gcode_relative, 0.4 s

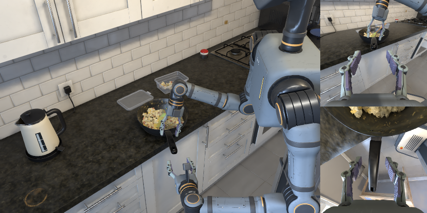R 451 -170 104, 20 26 -94, -95 -20 -26, 62. L 396 67 149, 24 -96 -16, -97 -24 0, 67. Camera 367 845 999, 10 -80 -59, -100 -9 -4

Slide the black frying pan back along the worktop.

T1 G91 G1 X1.1 Y1.7 Z-5.2
